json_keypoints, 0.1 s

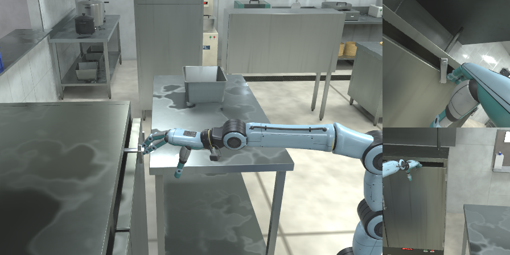R 379 687 306, 14 56 -82, 20 79 58, 114, tips 18 -13 147, 24 123 149, 5 125 149, -15 125 145, -34 123 122. Camera -694 673 965, 89 -7 -45, -7 -100 1
{"arm": {"points": [362.2, 619.4, 403.9, 365.2, 633.6, 267.1, 392.6, 739.7, 344.6], "thumb": [17.6, -12.7, 146.9], "index": [24.4, 123.2, 148.6], "middle": [5.1, 125.2, 149.4], "ring": [-14.9, 125.1, 145.0], "little": [-33.6, 122.8, 122.5]}}

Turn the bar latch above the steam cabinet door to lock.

{"arm": {"points": [339.0, 619.8, 383.3, 342.0, 632.9, 246.5, 369.1, 739.7, 323.1], "thumb": [17.6, -12.9, 147.3], "index": [25.5, 125.3, 148.1], "middle": [5.4, 125.8, 148.6], "ring": [-14.8, 125.1, 145.0], "little": [-33.8, 122.7, 122.1]}}
